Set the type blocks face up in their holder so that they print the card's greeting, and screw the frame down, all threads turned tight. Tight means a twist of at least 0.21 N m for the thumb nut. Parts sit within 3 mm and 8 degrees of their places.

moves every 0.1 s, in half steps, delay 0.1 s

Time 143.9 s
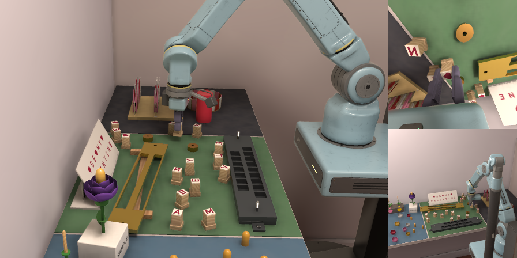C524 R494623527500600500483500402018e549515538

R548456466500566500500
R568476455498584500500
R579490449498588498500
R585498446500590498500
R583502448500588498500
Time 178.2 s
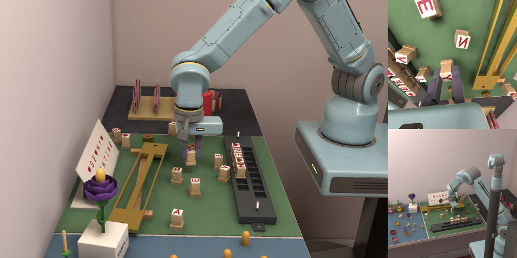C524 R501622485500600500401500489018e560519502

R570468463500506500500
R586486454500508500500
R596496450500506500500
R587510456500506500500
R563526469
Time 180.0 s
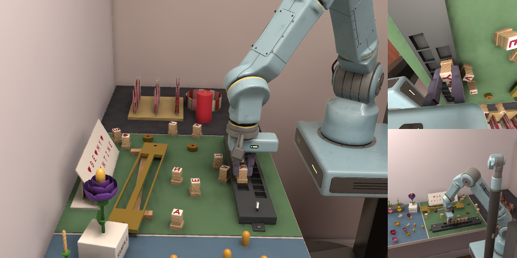C524 R530626470500600500400500496018e577513495

R500512500
R498510500
R498510500
R500510500
hold
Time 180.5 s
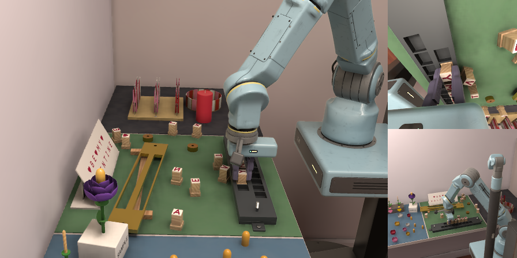C524 R530629471500600500400500496018e576514494

hold
R500500500
hold
hold
hold
R500500500500500500510
R500500500500500500507
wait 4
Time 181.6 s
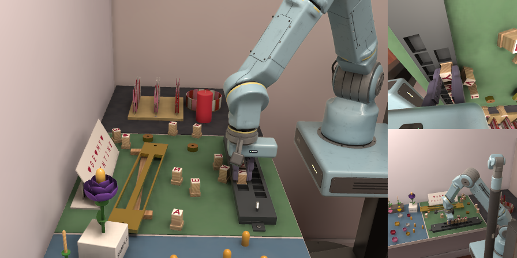C524 R530629471500600500400500496023e576514494

R500496500
R498480500
R494460501
R478454513498500500500
R458462525496500501503
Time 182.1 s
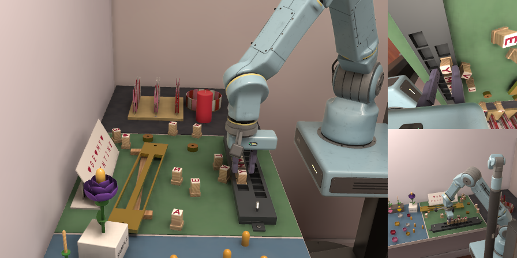C524 R529623471500600500400500496025e578512496

R429478543494502499500
R411494555494502499500
R401500563494500499500
R401500563492500500500
R399502566492502500500
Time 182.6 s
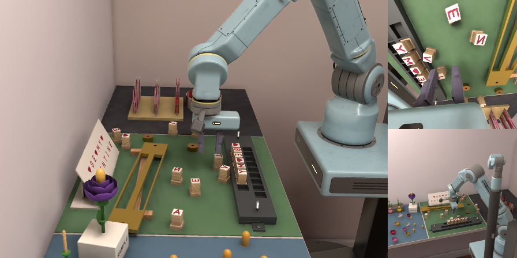C524 R507619484501600494400500496028e567512505

R399502564492502500500
R399500564492500502500
R401500563492500502500
R400502561494502499500
R402502561494502499500
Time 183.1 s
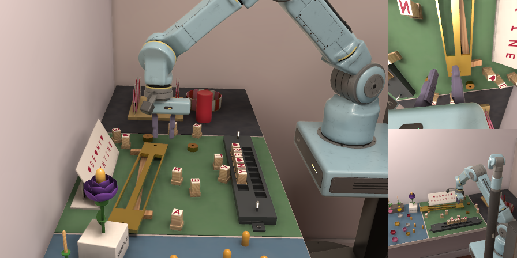C524 R479619502501599486400500498028e548521517

R406502560492500502500
R417504554492500502500
R438510537
R464516522498500500500
R484514509
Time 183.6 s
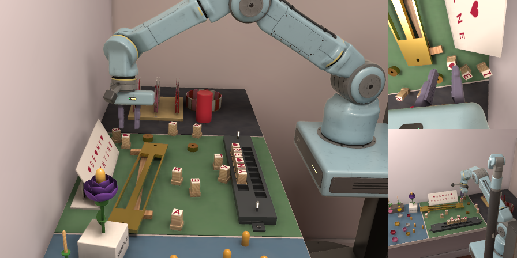C524 R458621516501598481400501498028e533536528

R495508503
hold
R500502500
hold
hold
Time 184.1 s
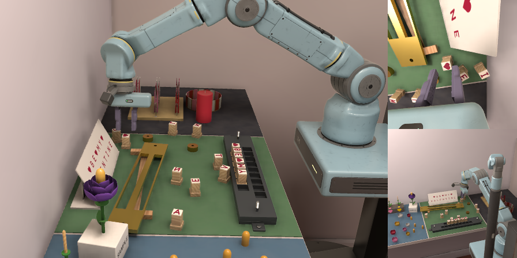C524 R456623516501598480400500498028e531539529

R500520500
R500538500
R502540500
R506526501500500500483
R504512501
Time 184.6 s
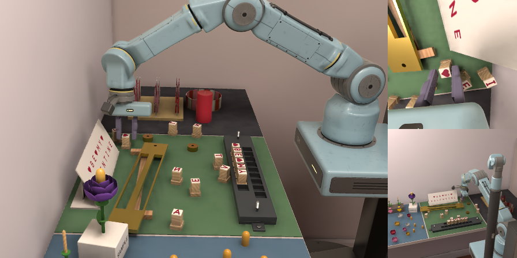C524 R457630516501598481400500498028e529542529

hold
R500500500
hold
hold
R500496500500500500490
R500474500
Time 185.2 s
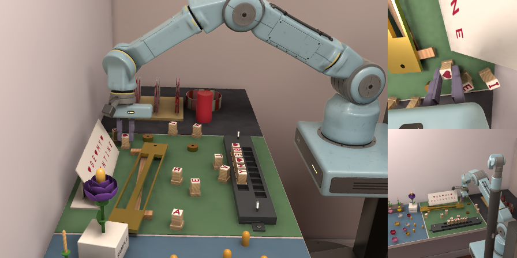C524 R457631517501598480400501498018e529542529

R504450497
R518436486
R534440475
R559458457
R582480440500500500500
